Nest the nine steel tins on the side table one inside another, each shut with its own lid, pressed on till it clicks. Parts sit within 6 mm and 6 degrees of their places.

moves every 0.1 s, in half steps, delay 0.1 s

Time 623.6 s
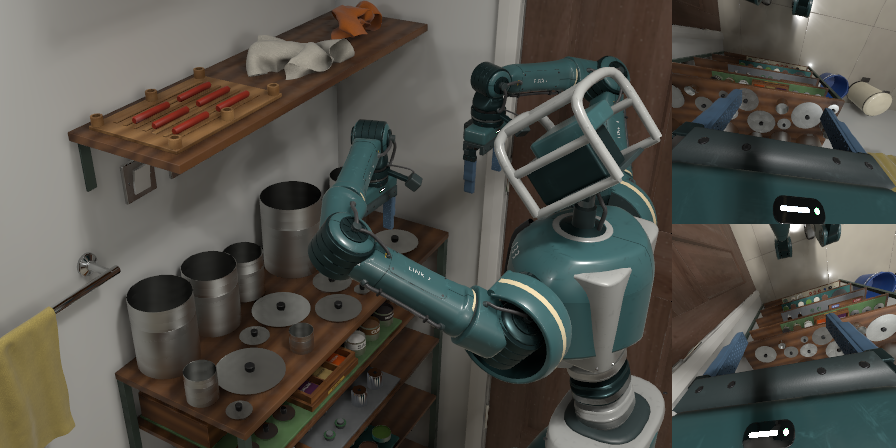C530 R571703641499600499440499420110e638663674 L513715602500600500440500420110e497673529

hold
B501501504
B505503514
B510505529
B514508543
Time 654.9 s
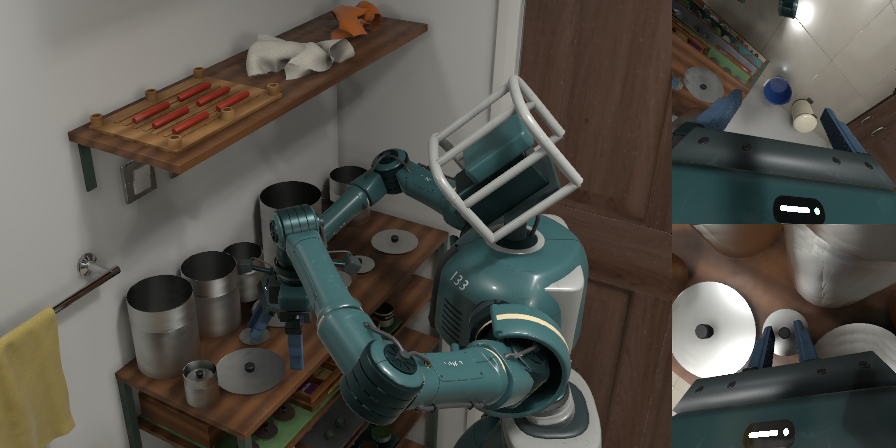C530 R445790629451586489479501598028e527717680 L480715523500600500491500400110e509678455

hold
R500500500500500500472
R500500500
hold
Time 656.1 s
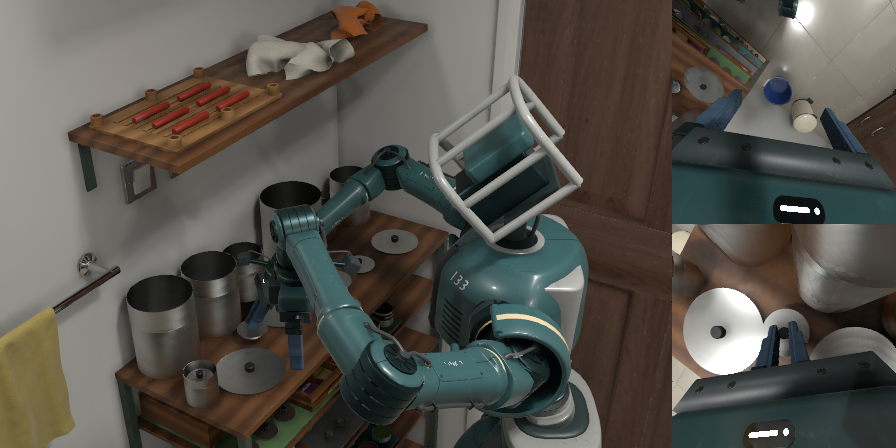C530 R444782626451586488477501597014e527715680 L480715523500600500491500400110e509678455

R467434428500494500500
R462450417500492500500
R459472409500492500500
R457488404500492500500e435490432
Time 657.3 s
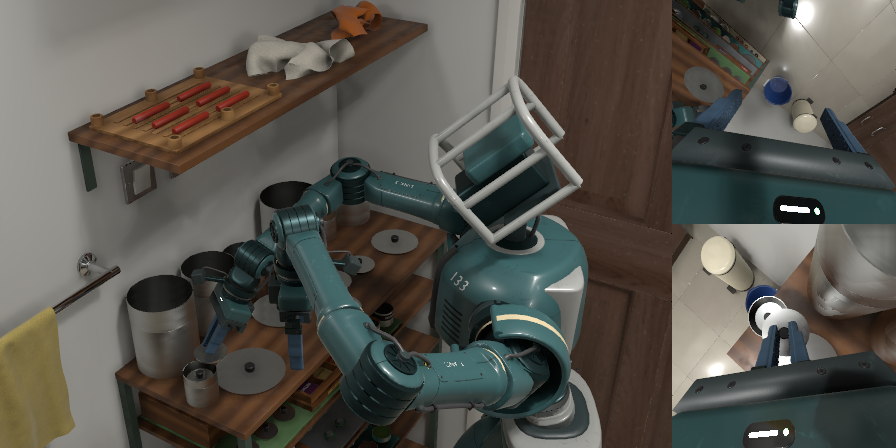C530 R428769589452586483467500594014e503709654 L480715523500600500491500400110e509678455

R496502493503500495500
R488504478504500484500
R483506465509500477500
R482512461510500475500
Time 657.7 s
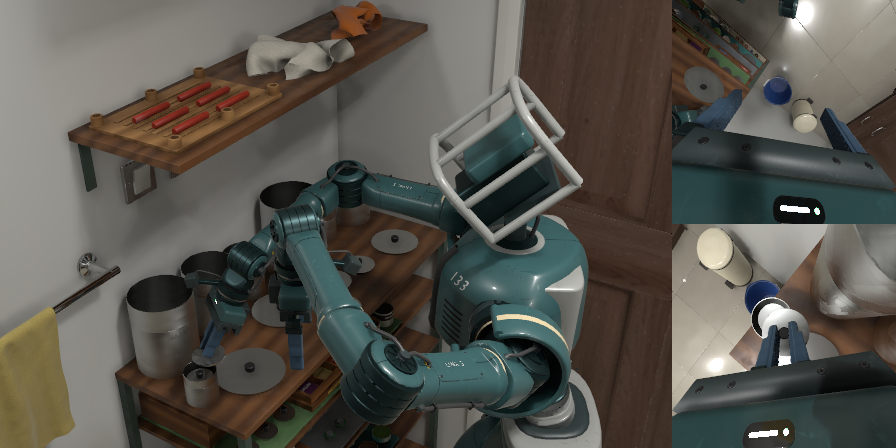C530 R426770585461591486467500594014e499709646 L480715523500600500491500400110e509678455

R484512469507500480500
R487510483
R490506494
R491504496
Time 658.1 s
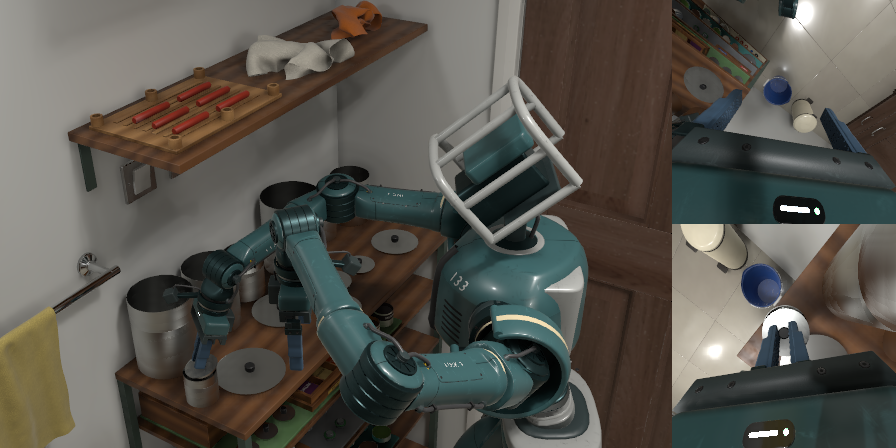C530 R423772581469595489467500594014e496711637 L480715523500600500491500400110e509678455

R491504498500500506500
R496506499495500514500
R500508502493500520500
R502508501490500525500
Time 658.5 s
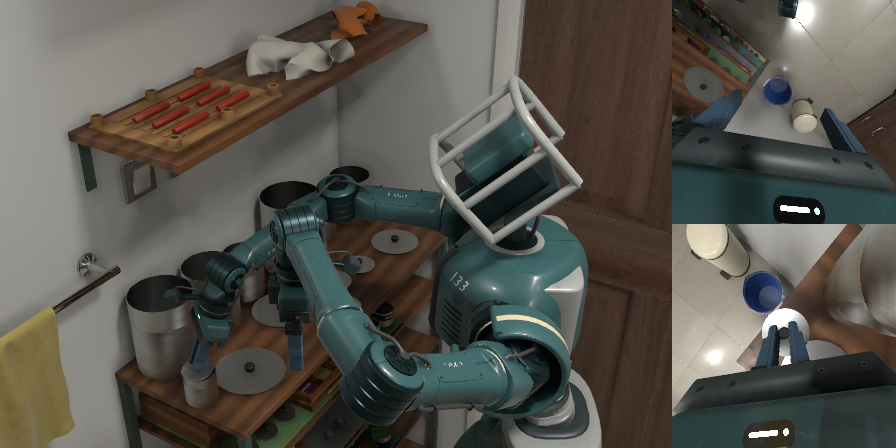C530 R422773580463592487467500594014e496711638 L480715523500600500491500400110e509678455

R502506500491500523500
R502504500
hold
hold
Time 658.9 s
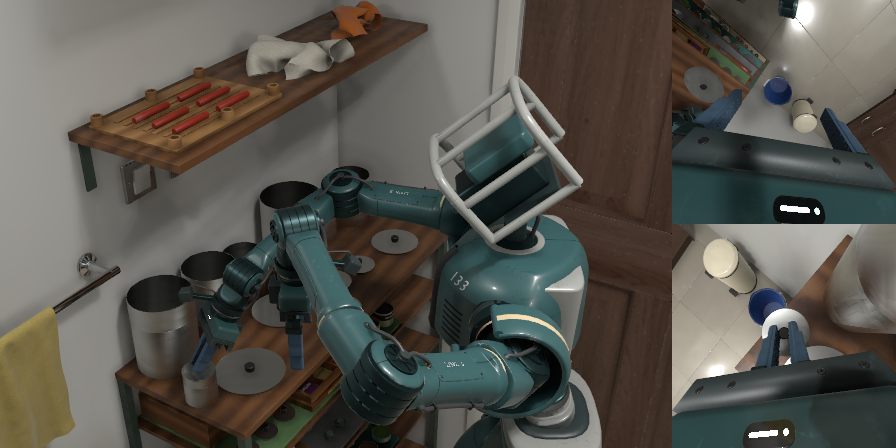C530 R422774581452586483467500594014e498712644 L481715523500600500491500400110e509678455

hold
R500508500
R500512500
R500516500501500498500
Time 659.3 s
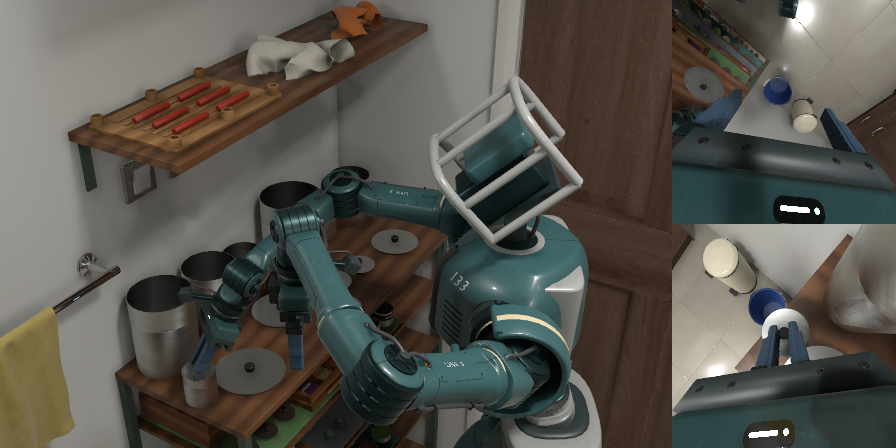C530 R422774581452586483467500594014e498712644 L481715523500600500491500400110e509678455

R498520500501500496500
hold
hold
R500510500500500500500
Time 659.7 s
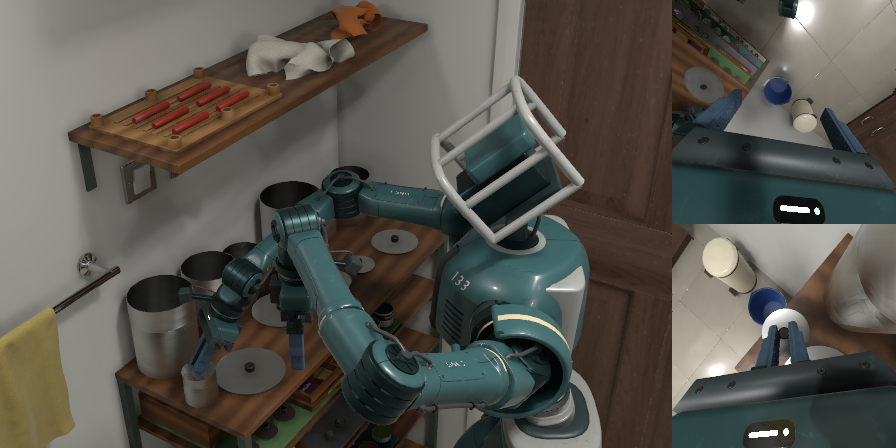C530 R422774581452586483467500594014e498713644 L481715523500600500491500400110e509678455

R502498500
R502480501
R507460502e504474507
R528448512500504502500e512460524
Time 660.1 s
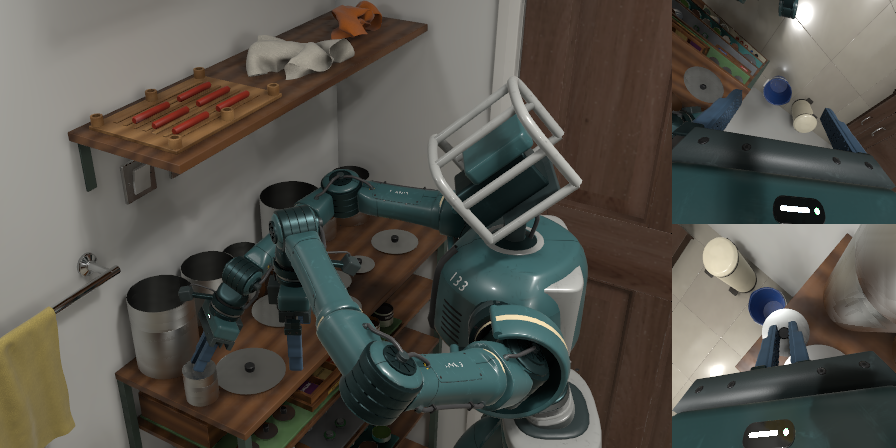C530 R423772581453586483467500594014e498712645 L480715523500600500491500400110e509678455

R553452522500508500500
R573456535500510500500
R585454541500512500500
R591456543500512500500
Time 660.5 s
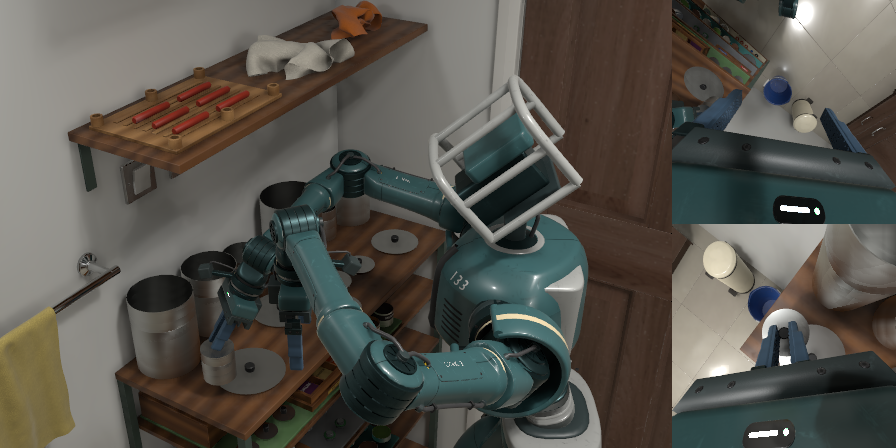C530 R434762586451586486472500596014e503704653 L480715523500600500491500400110e509678455

R594458544500512498500
R593464549500512498500
R590466554500514500500
R586470563500514500500e569484559
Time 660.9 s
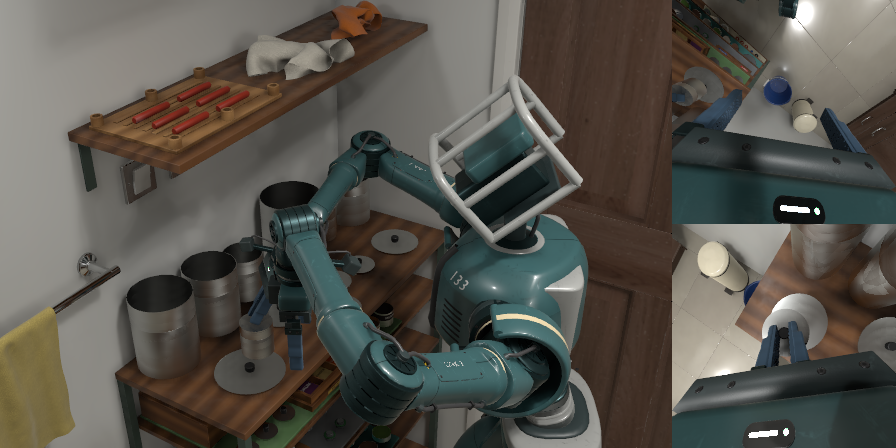C530 R456753597450586490482501598014e517699670 L480715523500600500491500400110e509678455

R580472571500512500500e577490559
R573478578500512498500e585502559
R571480585500514498500e595512558
R566484591500514500500e604522554
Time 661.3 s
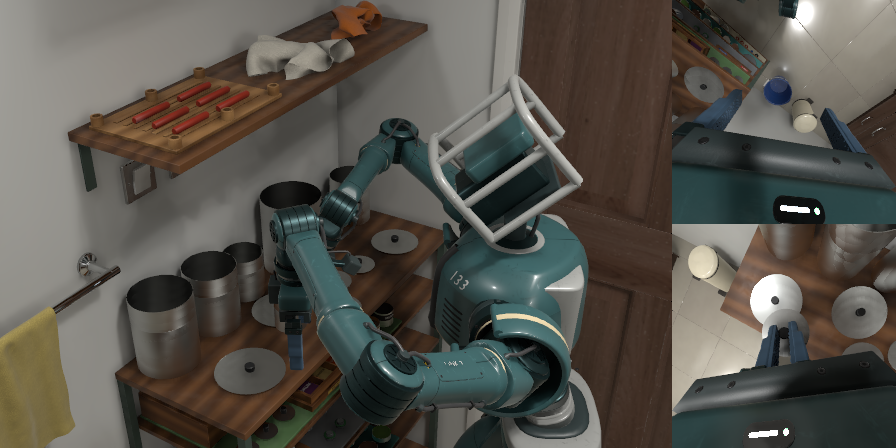C530 R470749611450586494490501599014e529698679 L480715523500600501491501400110e509678455

R563486593502512500500e614526550
R557490597502512500500
R554492598500514500500
R552494600500514500500
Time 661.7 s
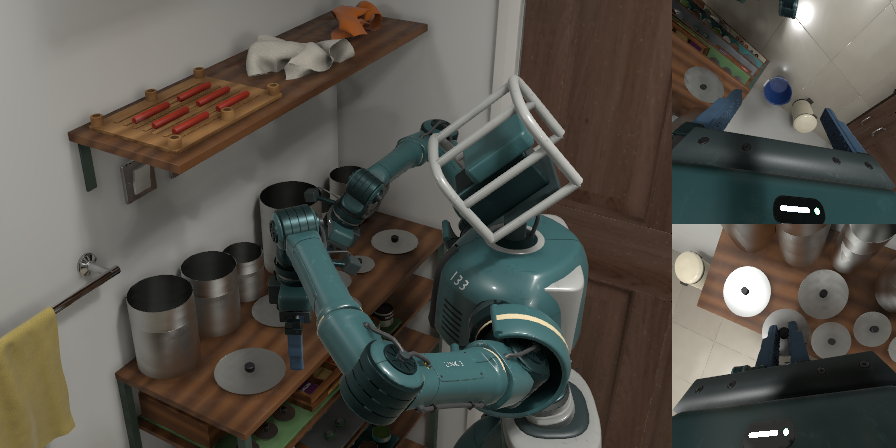C530 R484747633449586499500501600014e559706691 L480715523500600501491501400110e509678455

R548494601500512500500
R546496602502512500500
R545498604501514498500
R543500605500514498500e594550480
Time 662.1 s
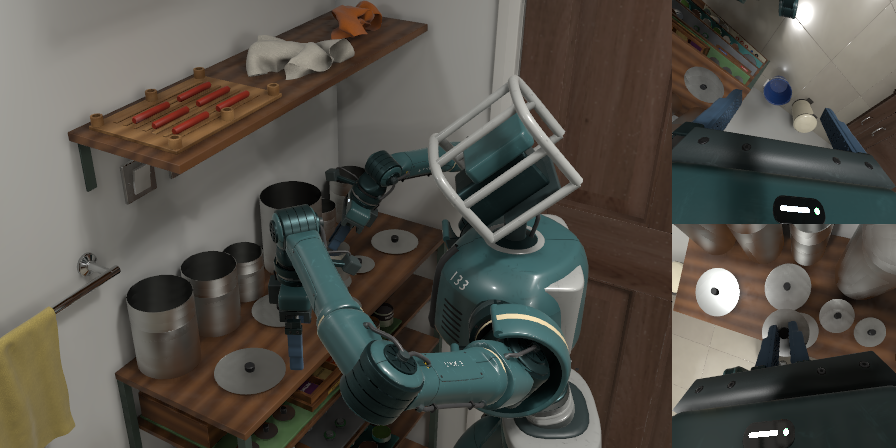C530 R493746651449586503508501600014e578714692 L480715523500600500491500400110e509678455

R539500606500514500500
R533500605500512502500
R529500608502512500500
R524500610502514500500e535520483
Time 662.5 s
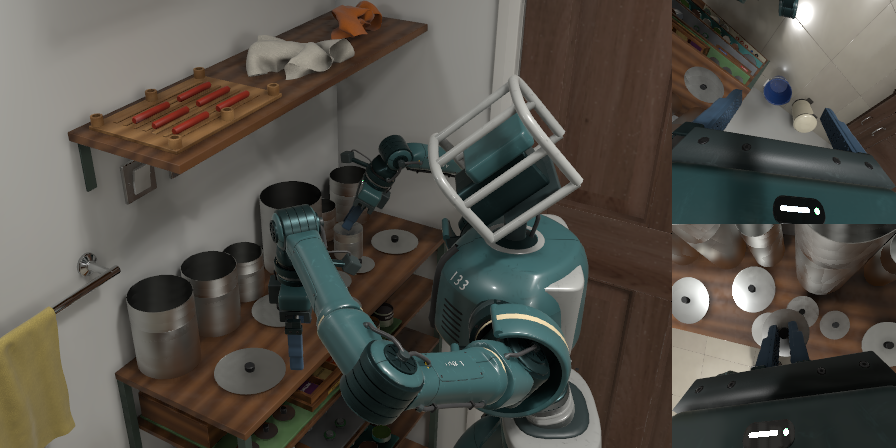C530 R500746674450586507517502599014e595723687 L480715523500600500491500400110e509678455

R517500609500514500500e520516489
R508502612500514500500e509506496
R499502610500512500500e495494503
R486504609502512500500e480488511
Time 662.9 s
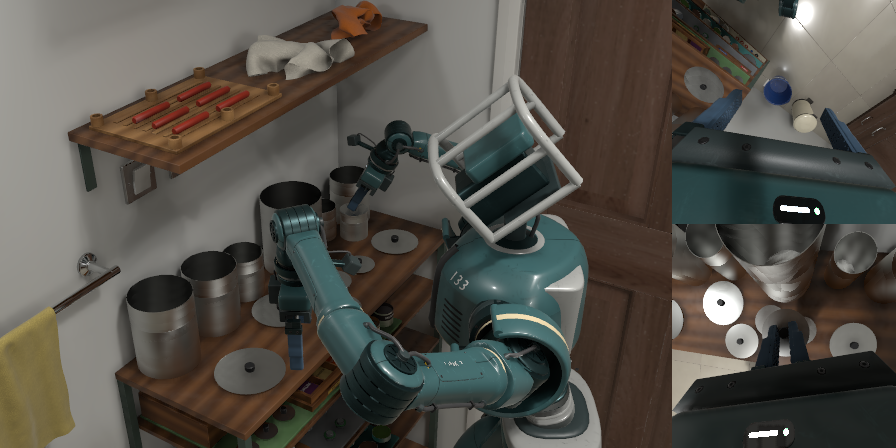C530 R503747699451586512527502596014e600726685 L480715523500600500491500400110e509678455

R474504608502514500500e463482518
R458504601502514500500e450478521
R445502594500512502500
R436504582502512501500
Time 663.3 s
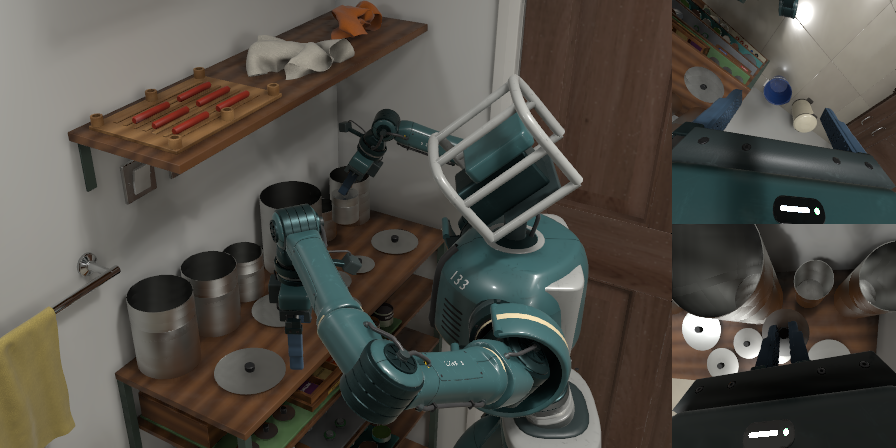C530 R497748719453586516535502594014e594723688 L480715523500600500491500400110e509678455

R433506569502512500500
R442502548502510500500
R456500532
R475500515500504502500
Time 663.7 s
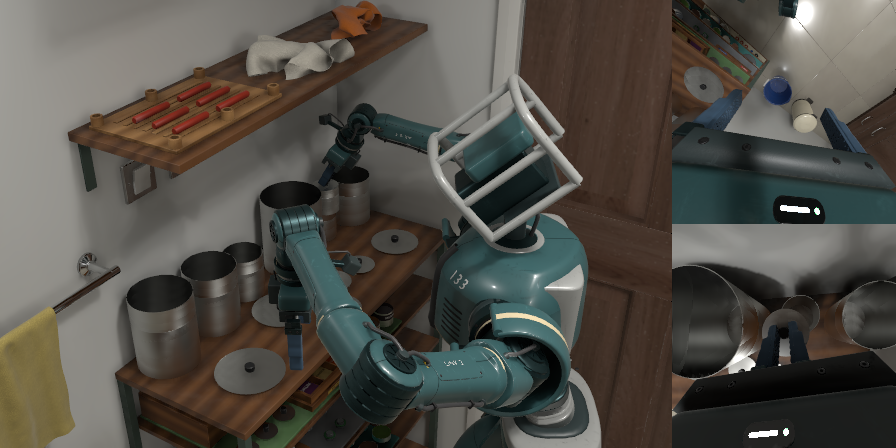C530 R484749733454586520542501591014e578714692 L480715523500600500491500400110e509678454

hold
hold
hold
R500498506
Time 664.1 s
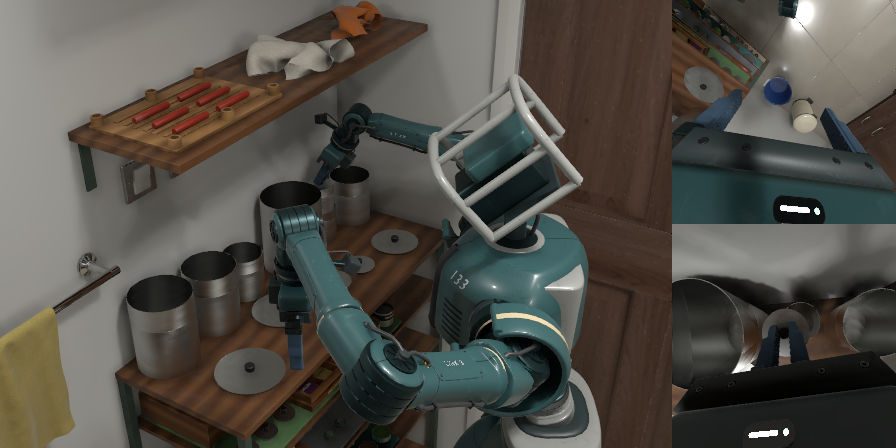C530 R483749733454586521543501590014e576714692 L480715523500600500491500400110e509678454

R498500517
R496500526
R497502530
R499502527
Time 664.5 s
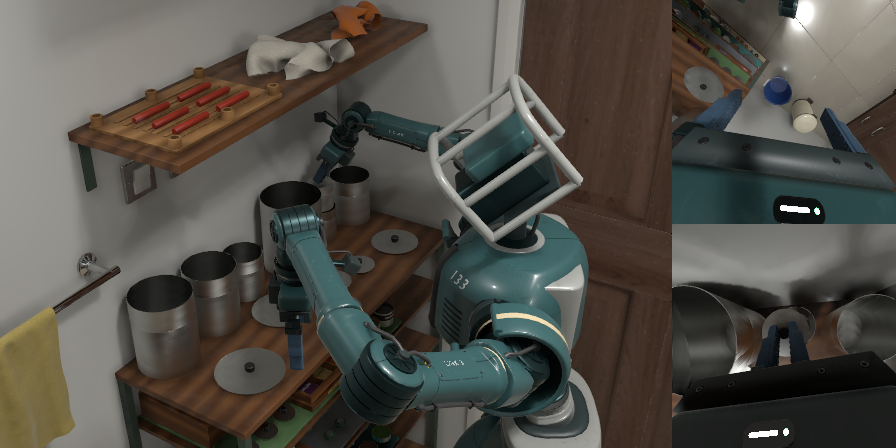C530 R482749737454586521543502590014e575713692 L480715523500600500491500400110e509678454

R500502523
R499504511
R499510504
R500516500
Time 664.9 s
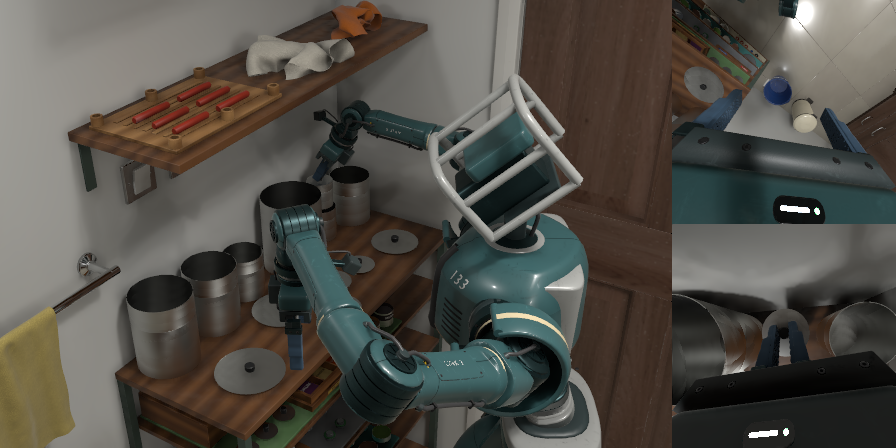C530 R482750741454586521543501590014e572712692 L480715523500600500491500400110e509678455

R502522500
R502534500
R500550500
R500568500
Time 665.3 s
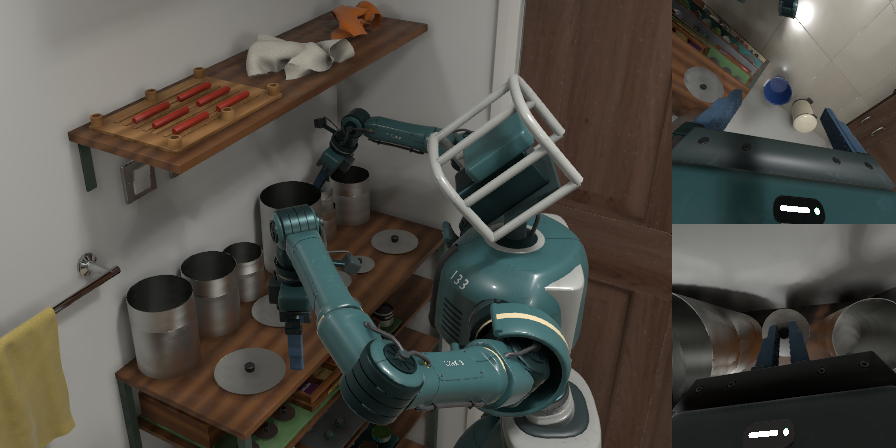C530 R482758741454586521543501590014e573713692 L480715523500600500491500400110e509678454

R500576500
R502568500
R502548500
R502528500
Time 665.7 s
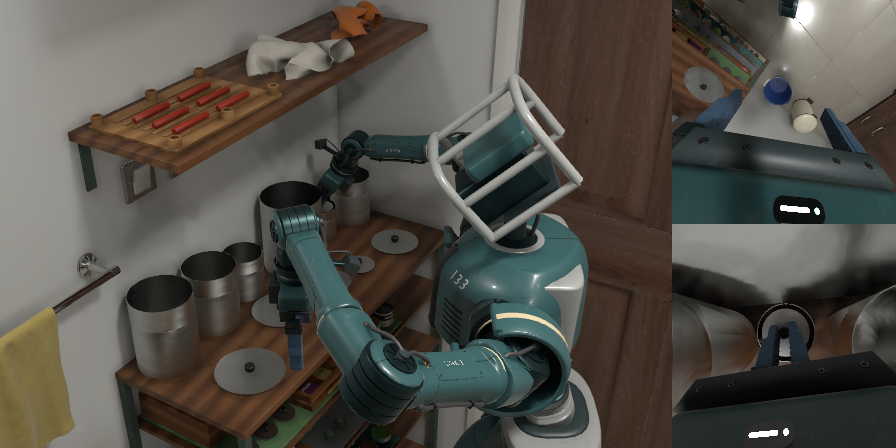C530 R482772741454586521543501590014e572713692 L480715523500600500491500400110e509678454

R502514500
R500504500
hold
hold
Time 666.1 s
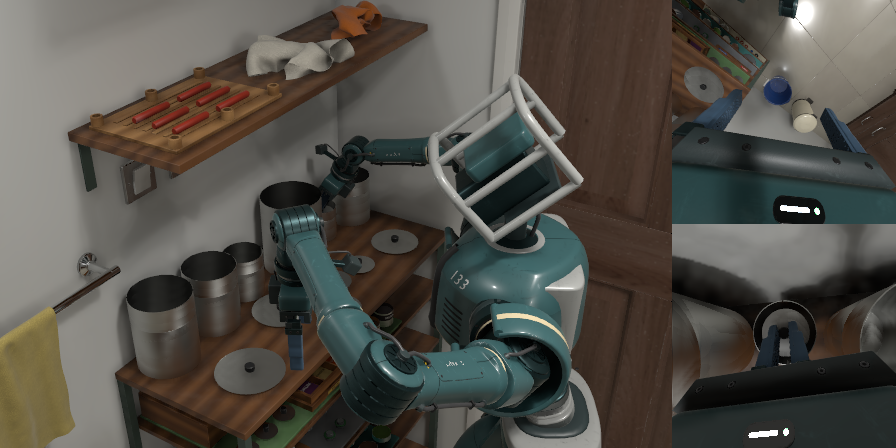C530 R482773741453586521543501590014e572713692 L481715523500600500491500400110e509678454

R500502500
R500502500500500500510
R500500500500500500507
hold
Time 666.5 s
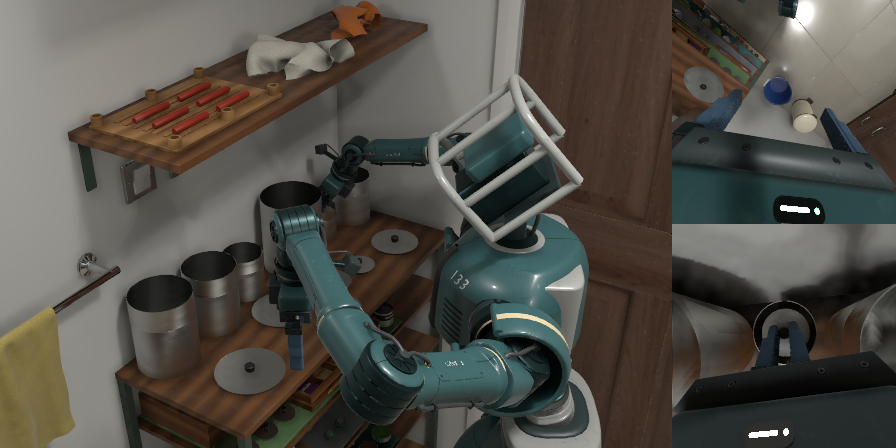C530 R482774741453586521543501590019e572713692 L480715523500600500491500400110e509678454

hold
R500496500
R500480500
R503462497500498500515
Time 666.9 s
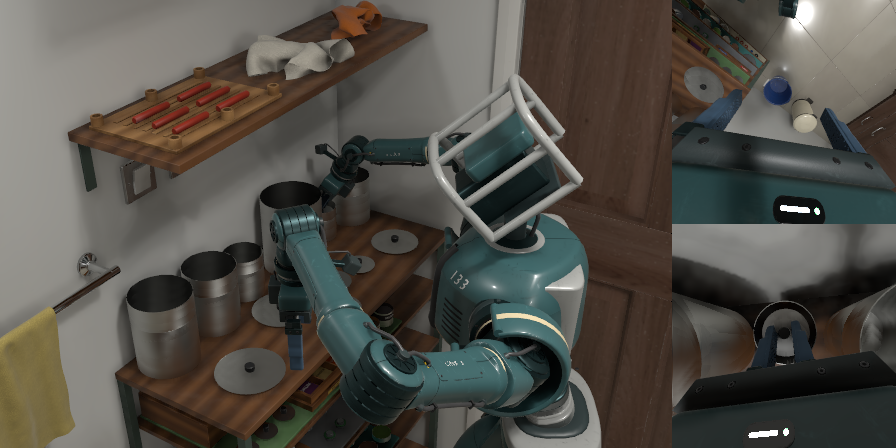C530 R482773741454586521543501590021e572713692 L480715523500600500491500400110e509678454

R515462480
R529474460500496500500e550516494
R542494438500494500500e566526492
R551510425500494500500e577532485
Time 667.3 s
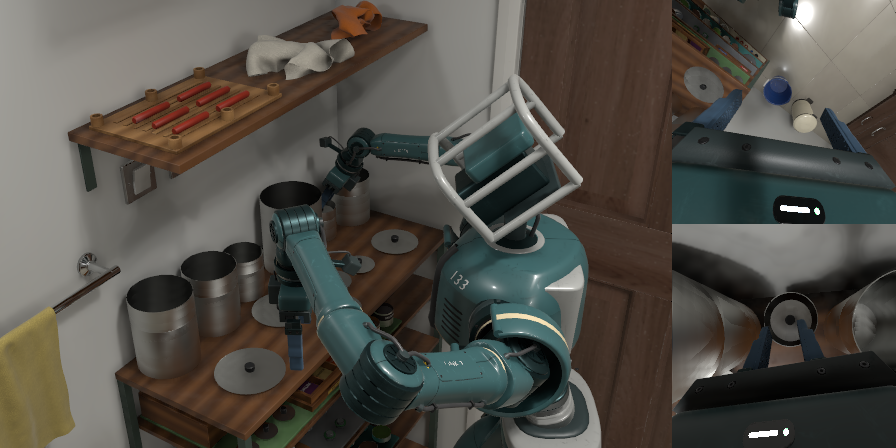C530 R486766736453586520541501591036e578715692 L480715523500600500491500400110e509678455

R556524418500492500500
R556532418500492498500
R556538418498492499500
R556538420498492500500e567516471
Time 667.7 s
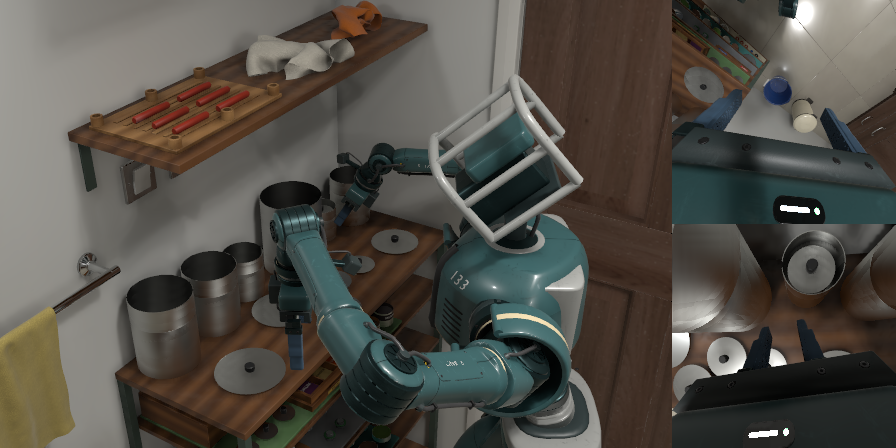C530 R498771719453586518537500593036e594720688 L480715523500600500491500400110e509678455

R555540422498492500500e564520467
R550536428500494500500
R539528441500494498500
R529522458
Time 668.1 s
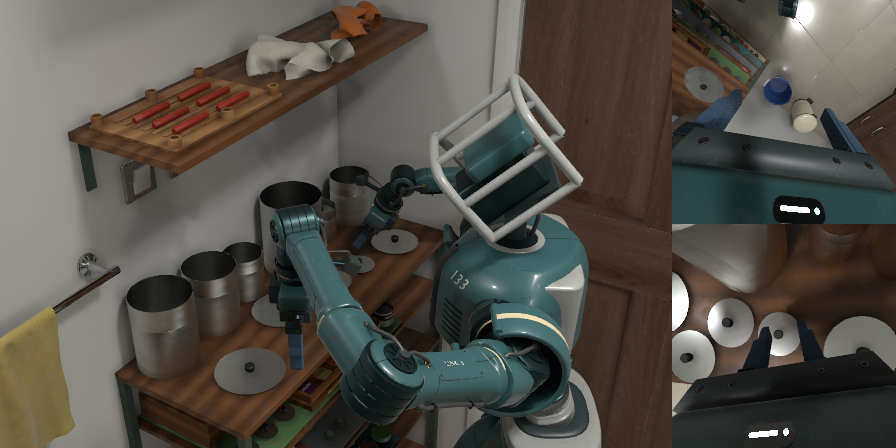C530 R509779703451586516532500595036e608724682 L480715523500600500491500400110e509678455

R513510478498498500500
hold
R500500500
hold
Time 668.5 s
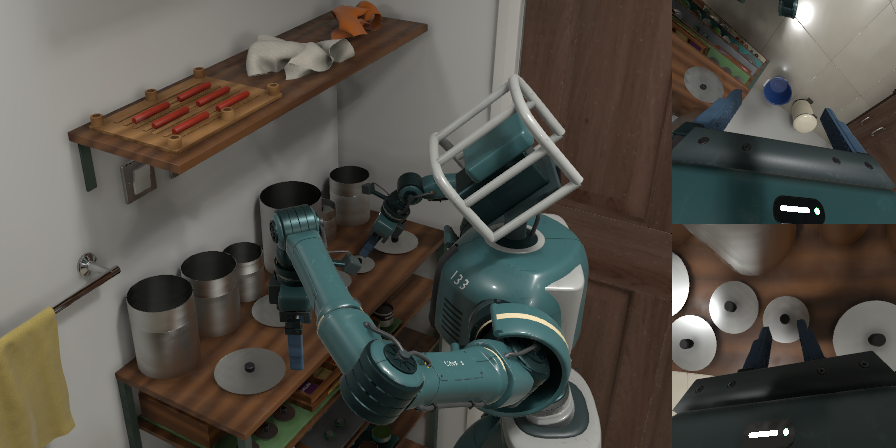C530 R511781699451586515531501595036e612724679 L480715523500600500491500400110e509678455

hold
hold
R487516505
R475530508500500500496
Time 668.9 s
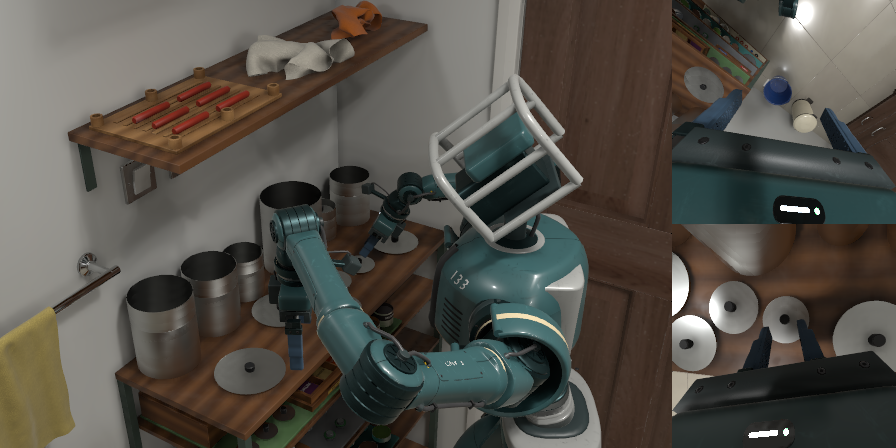C530 R511781699451586515531501595036e612724679 L480715523500600500491500400110e509678455

R473536509
R481534507500500500492e476506512
R491528504
R496520501
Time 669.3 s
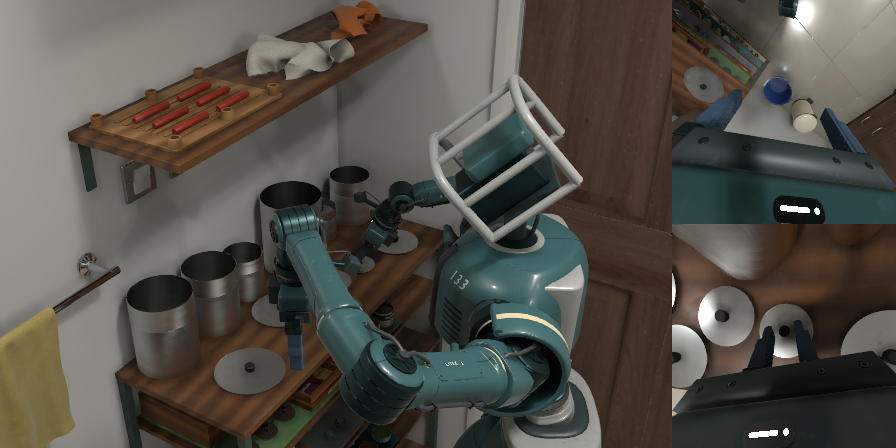C530 R506789701451586515531501595028e606723683 L480715523500600500491500400110e509678455

R500512500
hold
hold
R500500500500500500472
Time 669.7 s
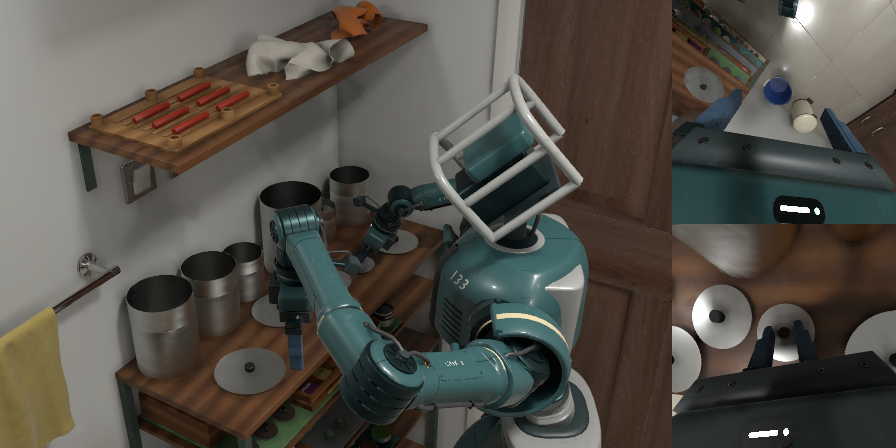C530 R506791701451586515531501595028e605724683 L480715523500600500491500400110e509678454

hold
hold
hold
hold
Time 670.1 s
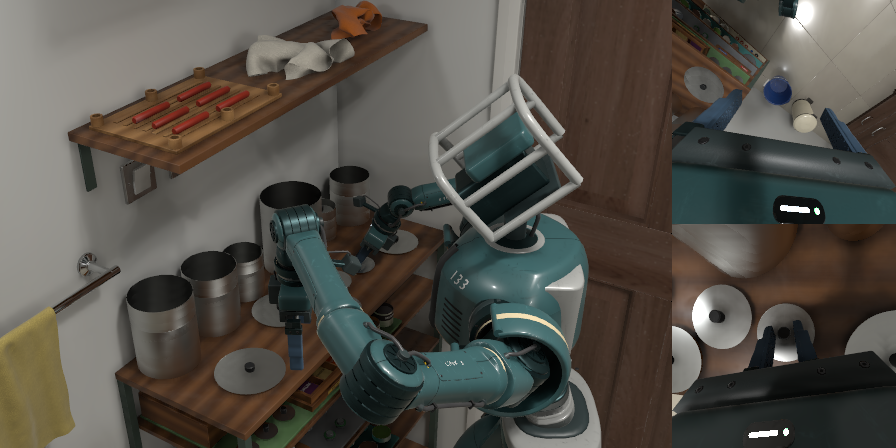C530 R506791701451586515531501595022e605724683 L480715523500600500491500400110e509678454

hold
hold
hold
R500496500
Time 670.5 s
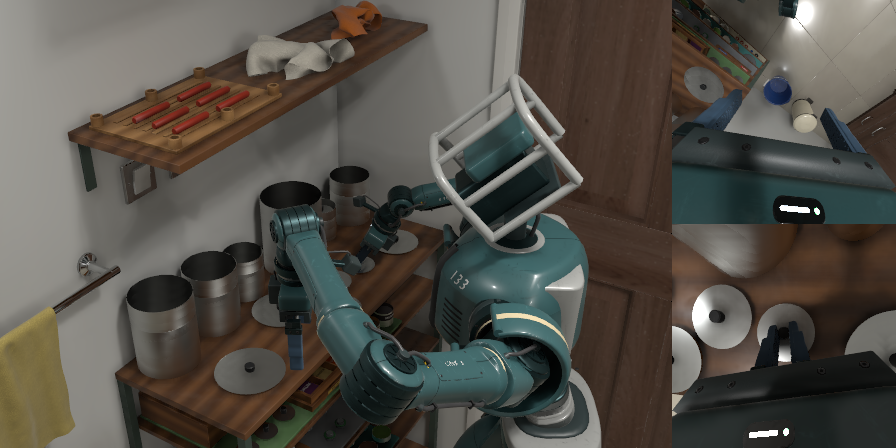C530 R506791701451586515531501595015e605724683 L480715523500600500491500400110e509678455

R500480500500502500500
R497460505500504500500
R492438517500508500500
R485424529500512500500e489502505
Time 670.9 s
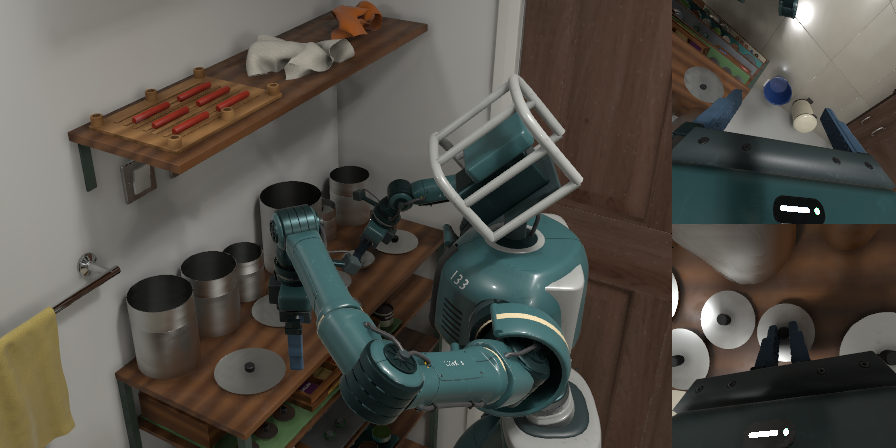C530 R505783702452586516534501594015e605723683 L480715523500600500491500400110e509678455

R476420543500514500500
R469428555500516500500
R463446567500516500500
R458460577500516500500
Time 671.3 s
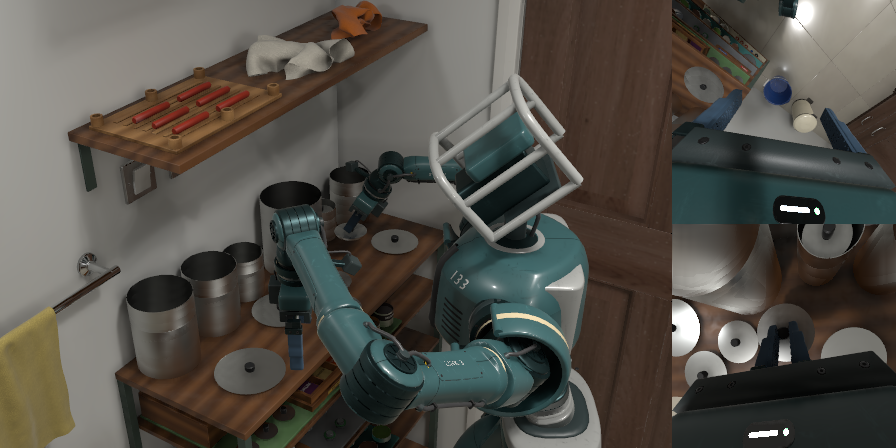C530 R500769711454586520543502590015e601722685 L480715523500600500491500400110e509678454

R456476579500516500500
R458486577502514500500
R466494562502512500500
R478496543502508500500
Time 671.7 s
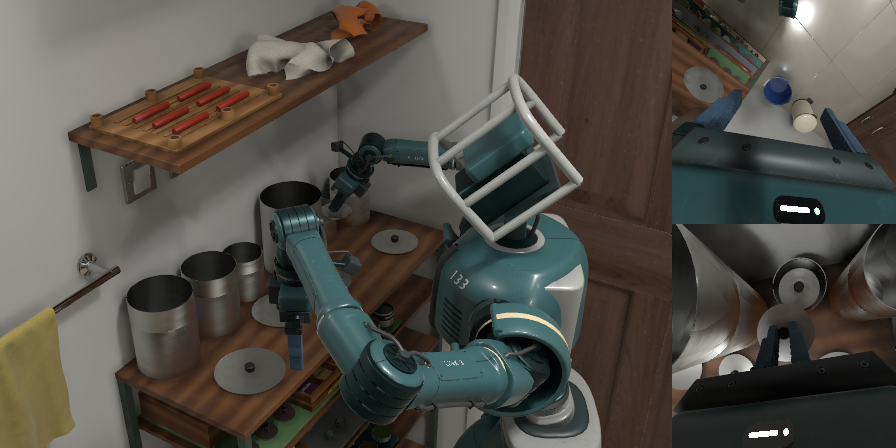C530 R491765727456587525552502586015e588718690 L480715523500600500491500400110e509678454

R489498523
R496498509500502502500
R500500502
hold
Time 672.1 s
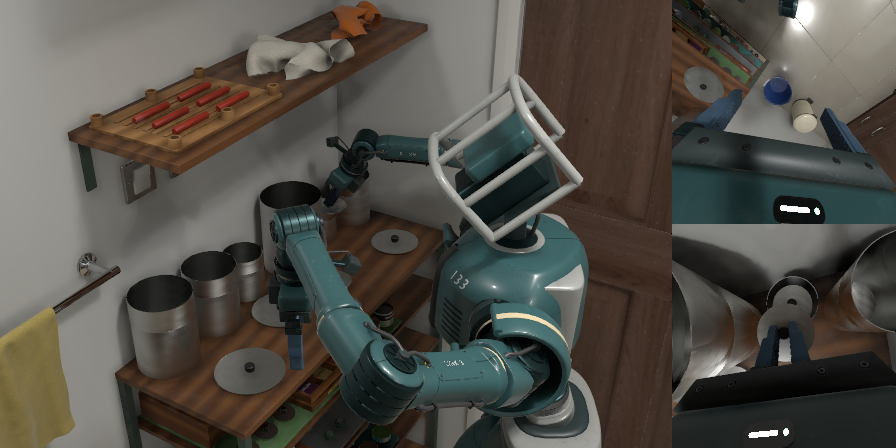C530 R489764732457586526554502584015e584716691 L480715523500600500491500400110e509678454

hold
hold
R488504517496500491500
R478506534490500484500
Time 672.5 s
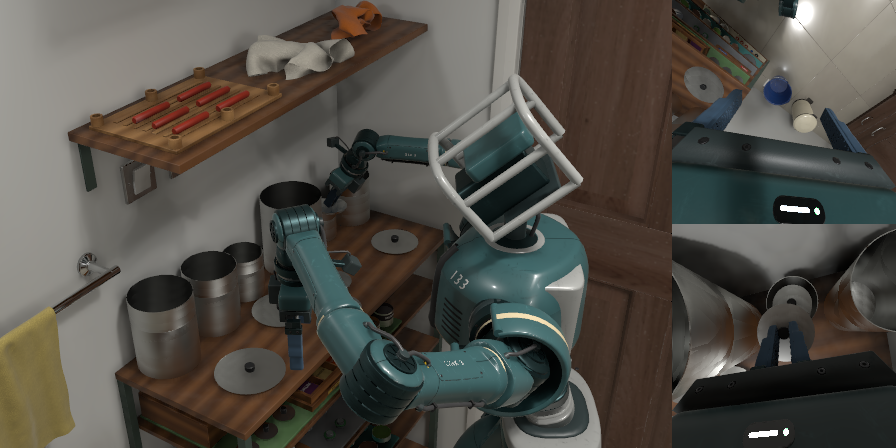C530 R489764732457586526554502584015e584716691 L480715523500600500491500400110e509678454

R469510541487500481500
R472512538489500480500
R480510526
R487508514499500496500
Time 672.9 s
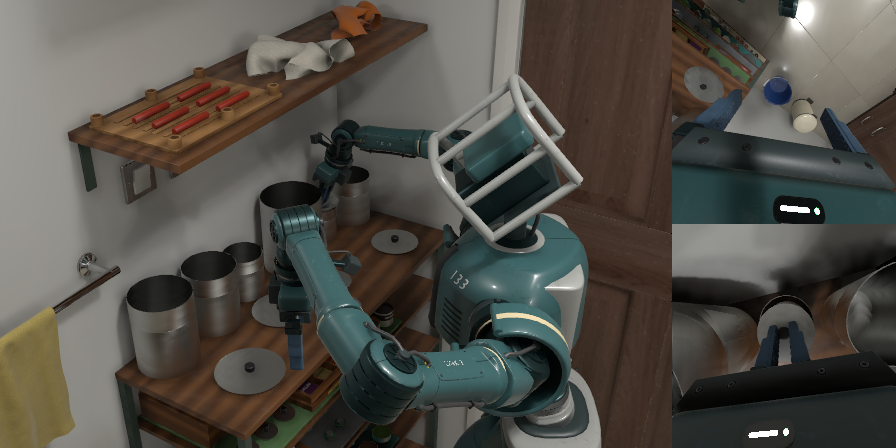C530 R483766740469593518554501584015e567712692 L480715523500600500491500400110e509678454

R492506508
R491504506500500502500
R495504503504500507500
R500506500509500512500
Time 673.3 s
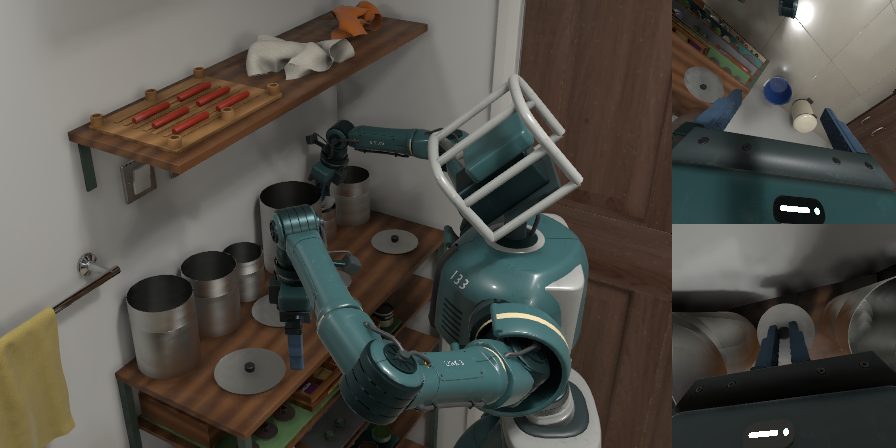C530 R481768742469593519554501584015e562711692 L480715523500600500491500400110e509678454

R502508500513500519500
R502508500514500521500
R502506500508500515500
hold
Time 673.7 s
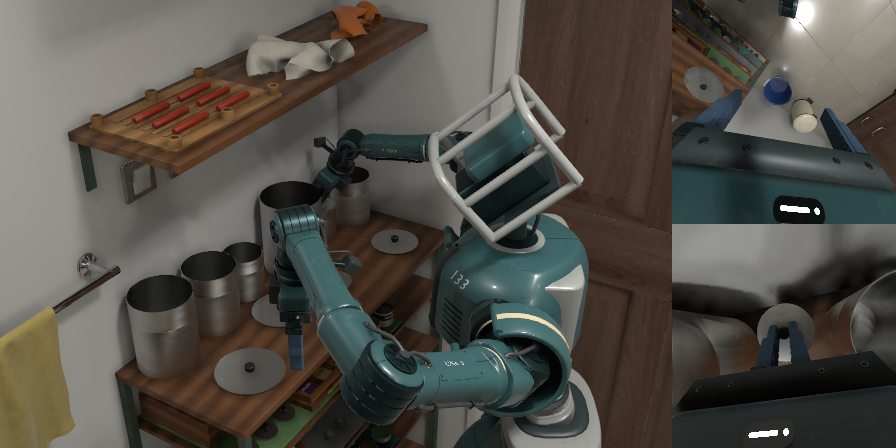C530 R482769741457586527555501584015e571713692 L481715523500600500491500400110e509678454

hold
R498508500500500498500
R498514500
R498518500
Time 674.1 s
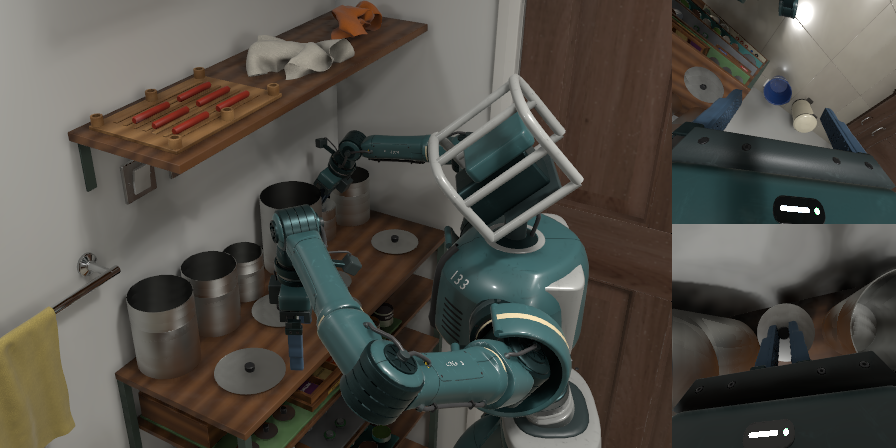C530 R482769741457586527555501584015e572713692 L481715522500600501491500400110e509678455

R498524500497500497500
hold
R499520502
R500512502500500498500
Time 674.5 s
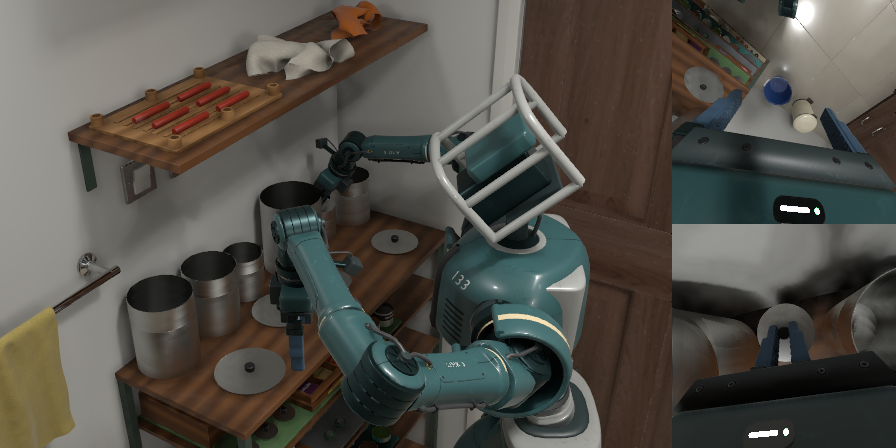C530 R482769741457586527555501584015e571713692 L481715522500600501491501400110e509678455

R500498500
R502478500
R505458495500500500500
R517440479
